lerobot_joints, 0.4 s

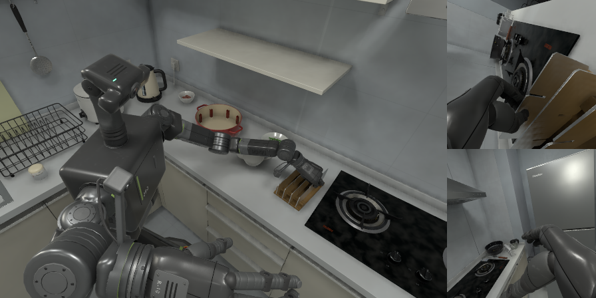R joints 80 77 -18 122 -107 77 -96, 412 -327 574, 67 54 -51, 74 -55 39, 96, tips 15 -12 123, 21 106 124, 4 106 125, -13 107 122, -28 104 102. L joints 47 28 -27 71 35 -53 -33, 684 300 84, 40 33 -86, -77 62 -12, 0, tips 17 -43 122, 22 -56 125, 4 -56 123, -9 -38 58, -21 -38 54. Torso joints 299. Base. Camera 385 -479 907, -11 74 -66, 98 17 3
{"right_j1.pos": 80.4, "right_j2.pos": 76.8, "right_j3.pos": -17.7, "right_j4.pos": 121.6, "right_j5.pos": -106.8, "right_j6.pos": 77.3, "right_j7.pos": -95.5, "right_grip.pos": 100, "right_thumb_x.pos": 14.9, "right_thumb_y.pos": -12.0, "right_thumb_z.pos": 123.1, "right_index_x.pos": 21.1, "right_index_y.pos": 105.6, "right_index_z.pos": 124.2, "right_middle_x.pos": 3.9, "right_middle_y.pos": 106.3, "right_middle_z.pos": 125.3, "right_ring_x.pos": -12.6, "right_ring_y.pos": 106.7, "right_ring_z.pos": 121.6, "right_little_x.pos": -28.2, "right_little_y.pos": 104.3, "right_little_z.pos": 102.2, "left_j1.pos": 47.1, "left_j2.pos": 28.2, "left_j3.pos": -26.9, "left_j4.pos": 71.4, "left_j5.pos": 34.6, "left_j6.pos": -52.5, "left_j7.pos": -32.8, "left_grip.pos": 0, "left_thumb_x.pos": 16.5, "left_thumb_y.pos": -43.4, "left_thumb_z.pos": 122.0, "left_index_x.pos": 21.6, "left_index_y.pos": -55.5, "left_index_z.pos": 124.7, "left_middle_x.pos": 4.0, "left_middle_y.pos": -56.3, "left_middle_z.pos": 123.4, "left_ring_x.pos": -9.4, "left_ring_y.pos": -37.7, "left_ring_z.pos": 58.4, "left_little_x.pos": -21.2, "left_little_y.pos": -38.0, "left_little_z.pos": 54.3, "t1.pos": 298.6, "forward.pos": 0.0, "left.pos": 0.0, "turn_left.pos": 0.0}

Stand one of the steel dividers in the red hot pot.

{"right_j1.pos": 80.4, "right_j2.pos": 76.9, "right_j3.pos": -17.7, "right_j4.pos": 121.6, "right_j5.pos": -106.8, "right_j6.pos": 77.2, "right_j7.pos": -95.5, "right_grip.pos": 100, "right_thumb_x.pos": 14.9, "right_thumb_y.pos": -12.0, "right_thumb_z.pos": 123.1, "right_index_x.pos": 21.1, "right_index_y.pos": 105.6, "right_index_z.pos": 124.3, "right_middle_x.pos": 3.9, "right_middle_y.pos": 106.3, "right_middle_z.pos": 125.3, "right_ring_x.pos": -12.6, "right_ring_y.pos": 106.7, "right_ring_z.pos": 121.6, "right_little_x.pos": -28.2, "right_little_y.pos": 104.3, "right_little_z.pos": 102.2, "left_j1.pos": 52.4, "left_j2.pos": 30.7, "left_j3.pos": -25.7, "left_j4.pos": 78.8, "left_j5.pos": 35.2, "left_j6.pos": -64.0, "left_j7.pos": -28.9, "left_grip.pos": 0, "left_thumb_x.pos": 18.8, "left_thumb_y.pos": -59.3, "left_thumb_z.pos": 114.5, "left_index_x.pos": 20.8, "left_index_y.pos": -49.4, "left_index_z.pos": 122.7, "left_middle_x.pos": 4.7, "left_middle_y.pos": -50.0, "left_middle_z.pos": 120.7, "left_ring_x.pos": -9.5, "left_ring_y.pos": -37.7, "left_ring_z.pos": 58.5, "left_little_x.pos": -21.3, "left_little_y.pos": -37.4, "left_little_z.pos": 54.8, "t1.pos": 298.8, "forward.pos": 0.0, "left.pos": 0.1, "turn_left.pos": 0.0}
